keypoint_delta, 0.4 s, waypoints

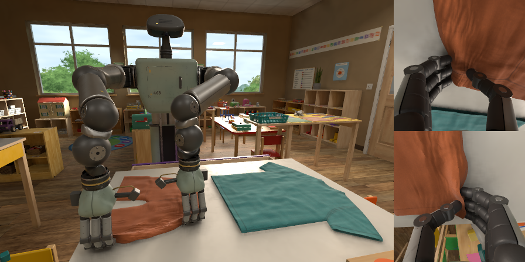R -235 371 406, -1 100 0, 19 0 -98, 1, tips 0 -5 138, 23 10 144, 0 14 145, -23 10 143. L -21 369 500, 0 100 0, -32 0 95, 25, tips 0 21 144, 23 -22 146, 0 -21 146, -23 -20 146. Base. Camera 1167, 0 23 97, 100 0 0

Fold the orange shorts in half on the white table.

R500503501498501507500501495t500493505i500502502m500498501r500503502 L501503500508500477492499524t500477491i500514496m500513496r500514496 B500500500
